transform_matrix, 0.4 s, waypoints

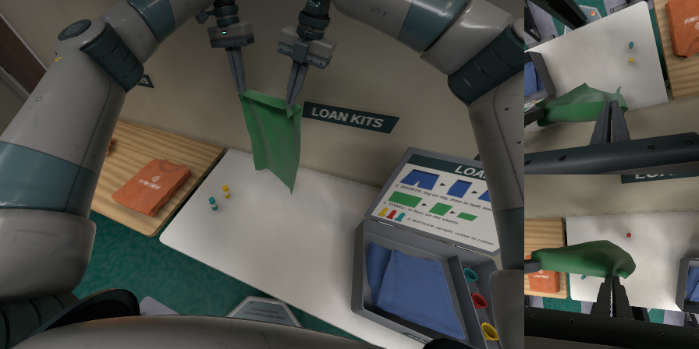R 655 -28 567, 7 15 -99, -39 -91 -17, 4. L 729 141 571, -6 -13 -99, 40 91 -14, 4. Base. Head 7 49. Camera 123 -7 821, 66 9 -75, 12 -99 -1
right matrix: 0.919 -0.388 0.069 0.655 -0.394 -0.906 0.155 -0.028 0.002 -0.169 -0.986 0.567; gripper: 0.004
left matrix: -0.916 0.397 -0.056 0.729 0.401 0.907 -0.127 0.141 0.001 -0.139 -0.990 0.571; gripper: 0.004
base: 0.000 0.000 0.000
head: 0.121 0.851

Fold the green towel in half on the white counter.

right matrix: 0.917 -0.394 0.058 0.669 -0.398 -0.908 0.133 -0.010 0.000 -0.145 -0.989 0.559; gripper: 0.000
left matrix: -0.912 0.406 -0.064 0.744 0.411 0.902 -0.134 0.162 0.003 -0.148 -0.989 0.560; gripper: 0.000
base: 0.000 0.000 -0.003
head: 0.121 0.850
